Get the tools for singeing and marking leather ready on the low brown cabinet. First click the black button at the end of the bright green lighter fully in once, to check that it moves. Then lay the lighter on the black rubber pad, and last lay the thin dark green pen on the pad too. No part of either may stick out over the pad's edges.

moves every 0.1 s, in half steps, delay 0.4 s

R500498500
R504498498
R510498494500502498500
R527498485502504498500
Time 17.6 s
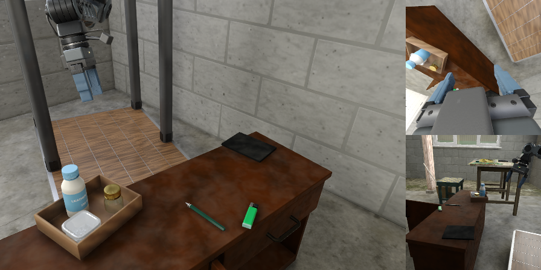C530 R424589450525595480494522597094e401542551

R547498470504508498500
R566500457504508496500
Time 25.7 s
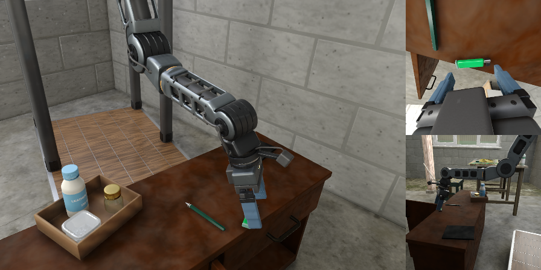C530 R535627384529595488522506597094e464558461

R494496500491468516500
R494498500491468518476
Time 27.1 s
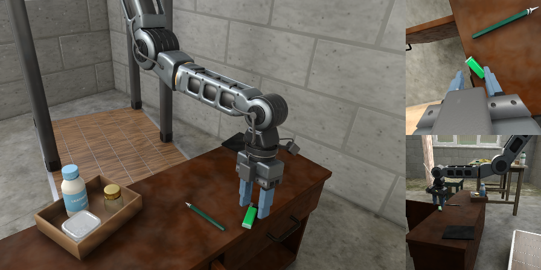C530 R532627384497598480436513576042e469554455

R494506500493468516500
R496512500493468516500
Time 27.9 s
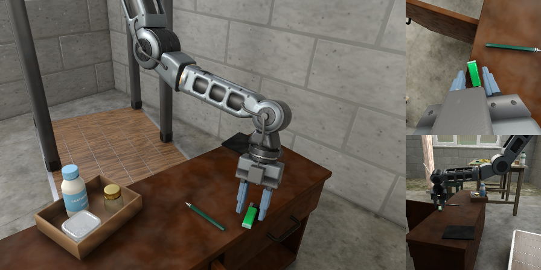C530 R530631384487593467408501539042e469554456

hold
hold
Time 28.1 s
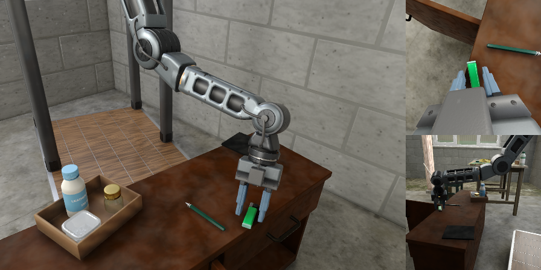C530 R530632384486593466407500538042e469554456

R498496500500500500475
hold
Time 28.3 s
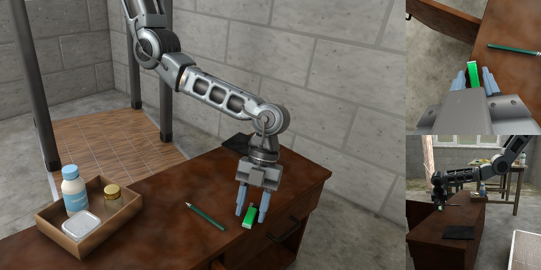C530 R530632384487593466407500537042e469554456

hold
hold
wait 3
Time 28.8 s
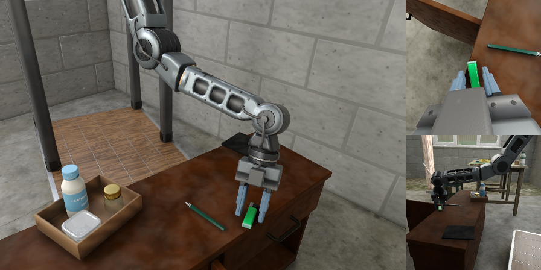C530 R530632384487593466407500537042e469554456

hold
R500492502500500500496
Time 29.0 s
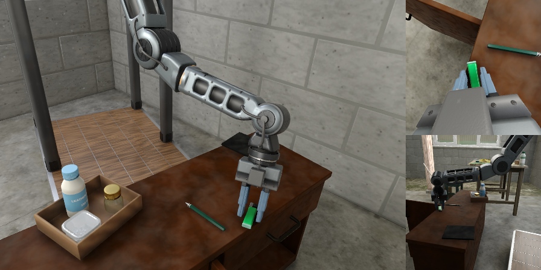C530 R530632384487593466407500537024e469554456

R500482502
R500470508500492500500
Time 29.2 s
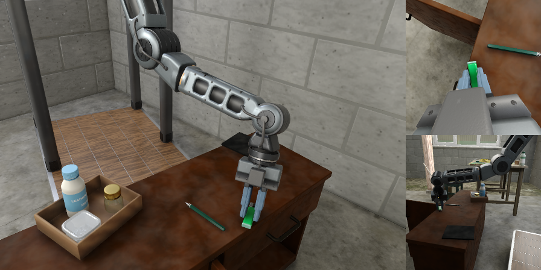C530 R530632384487593466407500537020e469554456

R501458518500480500500
R504460538500470500500
R509466562500466500500
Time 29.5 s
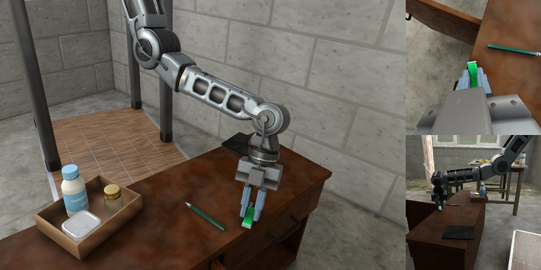C530 R530631384486593466407500537020e469554456

R515478581498464500500
R516490589498464500500
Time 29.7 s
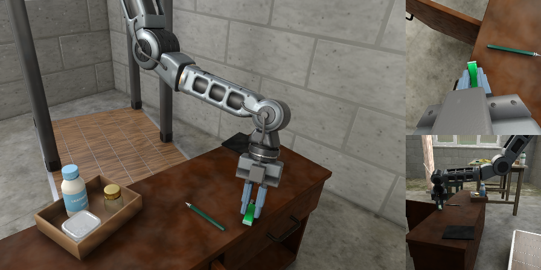C530 R530628385488593466406500533020e466556458

R516498593500464502500
R516498595500464502500
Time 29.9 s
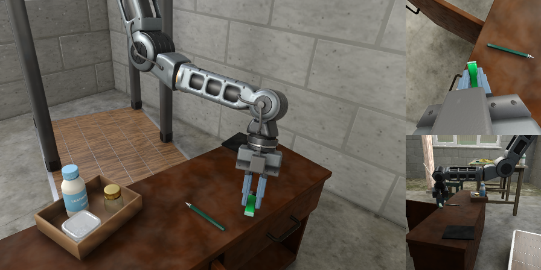C530 R531624390493593465402500521020e462559464

R516498595500464500500
R516498593500464500500
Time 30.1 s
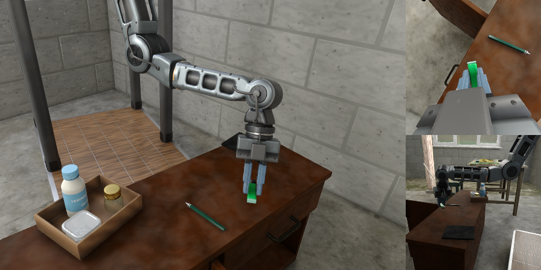C530 R533622399498593463400500508020e458562470

R516498593500464500500
R516498595500464500500
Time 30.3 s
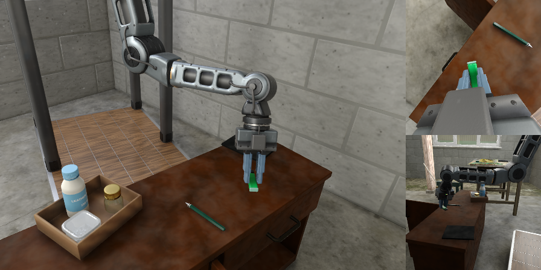C530 R534622409502593463400500494020e455564476

R516500595500464500500
R516500591500464500500
